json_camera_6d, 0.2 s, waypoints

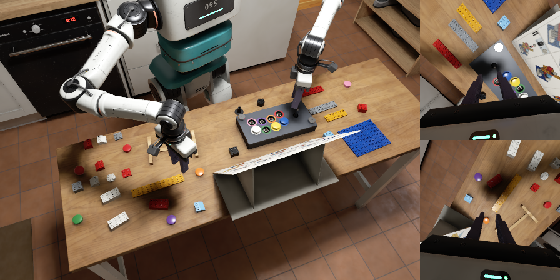R -97 79 1020, 1 56 83, -72 -58 39, 34. L 329 -155 1223, 0 56 83, -18 81 -55, 43. Base. Camera 1046, -1 -55 -83
{"right": {"position": [-0.097, 0.079, 1.020], "rotation": [-0.696, 0.600, -0.394, -0.718, -0.576, 0.391], "gripper": 0.034}, "left": {"position": [0.329, -0.155, 1.223], "rotation": [0.983, 0.150, -0.106, -0.184, 0.814, -0.550], "gripper": 0.043}, "base": [0.000, 0.000, 0.000]}

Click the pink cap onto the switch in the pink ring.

{"right": {"position": [-0.097, 0.079, 1.021], "rotation": [-0.695, 0.600, -0.395, -0.719, -0.575, 0.391], "gripper": 0.034}, "left": {"position": [0.379, -0.181, 1.240], "rotation": [0.980, 0.166, -0.114, -0.201, 0.816, -0.541], "gripper": 0.043}, "base": [0.000, 0.000, 0.000]}
